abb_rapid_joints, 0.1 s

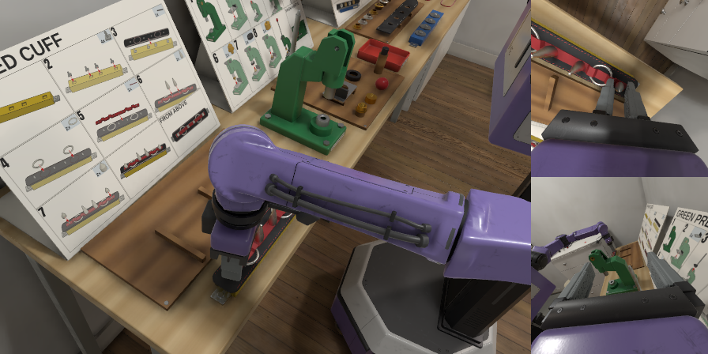R joints 126 39 35 88 61 -73 96, 563 -84 276, 2 100 -7, 98 -3 -22, 94. L joints 140 89 33 92 59 100 164, 436 554 51, 0 0 -100, -22 98 0, 22. Torso joints 685. Camera 303 857 574, 23 -67 -71, -91 -41 10
T_ROB_R: MoveAbsJ [126.1,39.0,35.4,87.9,61.3,-72.9,96.1], vmax, fine, tool0;
T_ROB_R: g_MoveTo 94.0;
T_ROB_L: MoveAbsJ [139.7,89.3,33.5,91.7,59.4,99.7,164.1], vmax, fine, tool0;
T_ROB_L: g_MoveTo 22.0;
Set_torso [685.1];

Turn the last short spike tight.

T_ROB_L: MoveAbsJ [139.6,89.5,33.5,91.4,59.9,99.5,167.3], vmax, fine, tool0;
T_ROB_L: g_MoveTo 0.0;
